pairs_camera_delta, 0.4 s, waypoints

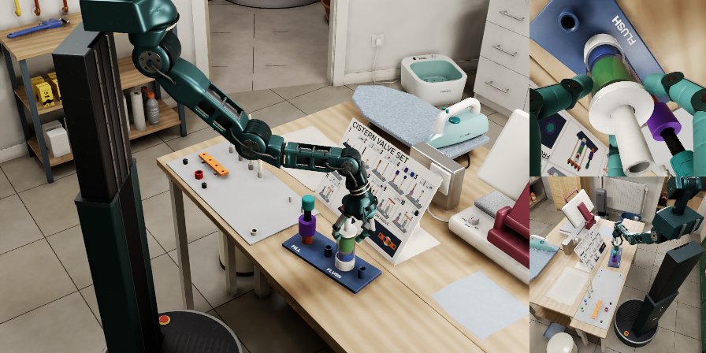R 240 161 1986, -21 73 65, -88 -43 20, 54, tips 0 -35 153, 31 18 153, -31 18 153. Base. Camera 1431, -1 -81 -58

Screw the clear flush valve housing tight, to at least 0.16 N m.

position x=-2 y=+1 z=+0 rotation rx=+0.7 ry=+34.8 rz=+24.7 grip=-17 thumb thumb_x=+0 thumb_y=+13 thumb_z=-4 index index_x=-17 index_y=-10 index_z=-6 middle middle_x=+17 middle_y=-9 middle_z=-7 | base forward=+0 left=+0 turn_left=+0.0
